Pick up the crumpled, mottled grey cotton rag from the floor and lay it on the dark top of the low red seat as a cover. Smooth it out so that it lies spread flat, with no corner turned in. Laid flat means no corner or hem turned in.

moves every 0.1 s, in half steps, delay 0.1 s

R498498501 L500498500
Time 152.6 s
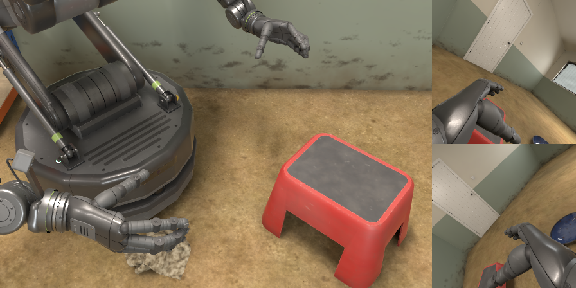C545 R475636357580518557557505418096t515488623i521606624m504606625r487607622l472604602e354598371 L537659491497518402402520506096t515512623i521394624m504394625r487393622l472396602e469607576

R498504501 L498502501e513496505
R498512501e503502491 L498510501e532492512
R501514502e503502486 L499514503e544490514
R502500499e502496489 L500506500e540488511
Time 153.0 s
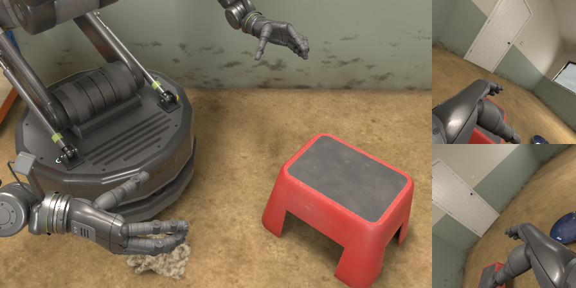C545 R475638357580518557557505418096t515488623i521606624m504606625r487607622l472604602e355599370 L537660492498519402402520506096t515512623i521394624m504394625r487393622l472396602e472606577

Re499496496 L500498500e525490507
hold
hold
hold
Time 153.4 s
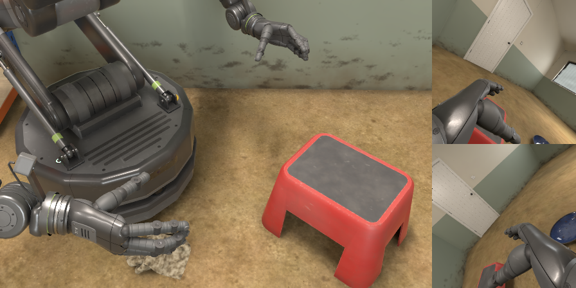C545 R475638357580518557557505418096t515488623i521606624m504606625r487607622l472604602e355598369 L537660492498518402402520506096t515512623i521394624m504394625r487393622l472396602e478604579

hold
R495510511496498505500t500501500i500499500r500497500l500498501
R489526522491496511500t500508502i500496501m500498500
R482548537486494519500t500501501i500499501r500498500l500499500
R477564548484492526500t500500501i500499500m500497500l500500501
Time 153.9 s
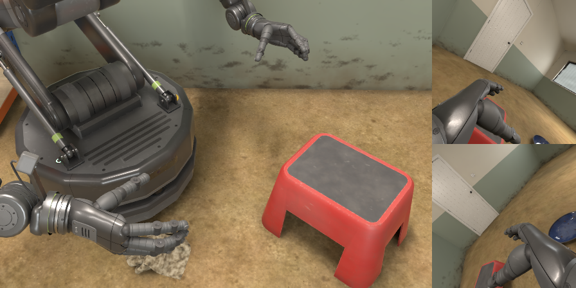C545 R474641359579522558558505419096t515490624i521604625m504606625r488604622l472603603e354598369 L537661491498518402402520506096t515512623i521394624m504394625r487393622l472396602e478604579

R474574554480490531500
R474580557478488532500m500499500
R474580557477488530500i500503499
R475580559478490532500
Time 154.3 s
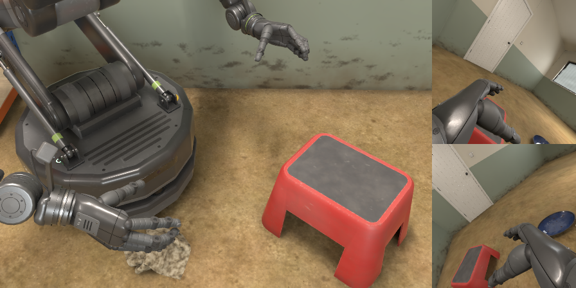C545 R469656368569544558562506422096t515491624i521599626m504603625r488604622l472601604e353598370 L537661491498518402402520506096t515512623i521394624m504394625r487393622l472396602e478605579

R475578559478490532500
R475580559478488532500
R473582560478488532500
R473582560477490533500
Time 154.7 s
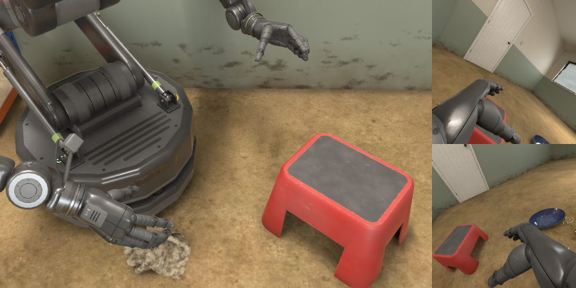C545 R463673380553565554566509426096t515491624i521600626m504603625r488604622l472601604e354601371 L537661491498518402402520506096t515512623i521394624m504394625r487393622l472396602e478605579

R476580560477490533500
R476582560478488532500
R477586558479490529500e530548518
R477592555481490528500
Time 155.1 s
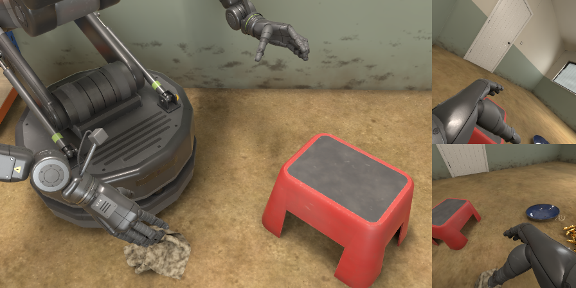C545 R457691391532583546569513429096t515491624i521600626m504603625r488604622l472601604e357609374 L537661492498518402402520506096t515512623i521394624m504394625r487393622l472396602e478605579

R480598548484492523500
R481602543486494519500
R481606540488494518500
R484604540489494515500e539556546
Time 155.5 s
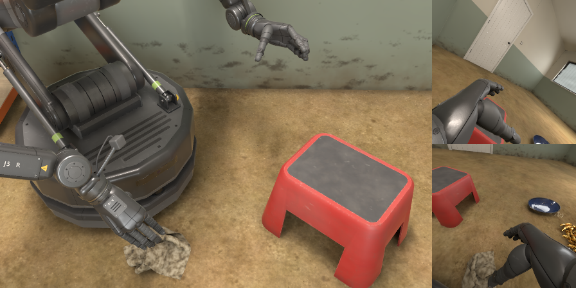C545 R452711401515592537571516431096t515491624i521600626m504603625r488604622l472601604e364620381 L537661492498518402402520506096t515512623i521394624m504394625r487393622l472396602e478605579

R485604537489494515500e543552548
R483604539489496515500e543552555
R485600537489496515500e546550558
R486592536489496515500
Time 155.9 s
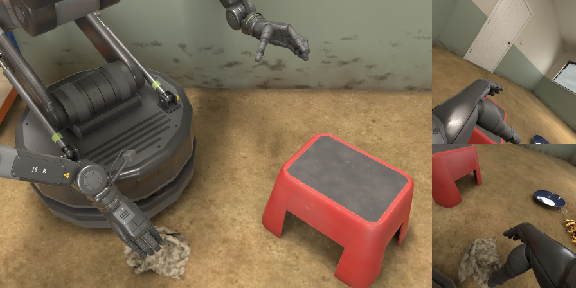C545 R449733408504595531572519433096t515491624i521600626m504603625r488604622l472601604e372631391 L537661492497518402402520506096t515512623i521394624m504394625r487393622l472396602e478604579

R489572527491496511500
R491550518494498509500
R494526509
hold
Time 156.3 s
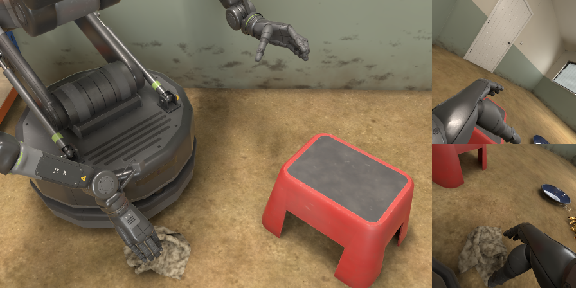C545 R446748413495597525572521433096t515491624i521600626m504603625r488604622l472601604e379639401 L537661492497518402402520506096t515512623i521394624m504394625r487393622l472396602e478605579

hold
hold
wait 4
R500512500t500506500i500499499m500495500r500495500l500496502
R500528500
